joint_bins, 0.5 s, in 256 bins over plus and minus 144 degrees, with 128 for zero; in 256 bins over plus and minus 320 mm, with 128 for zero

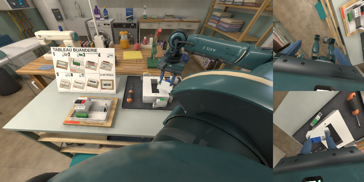R joints 86 109 -78 126 -84 96 -88, 259 -456 175, 0 0 -100, 96 28 0, 44. L joints 119 46 -84 116 -60 104 -104, 341 160 327, 0 0 -100, 0 -100 0, 110. Torso joints 366. Base. Head -45 44. Camera 87 -58 497, 51 -51 -70, -71 -71 0

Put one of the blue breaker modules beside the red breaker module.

126 100 131 125 126 130 174 80 128 128 128 128 128 128 128 255 128 128 128 128 128 128
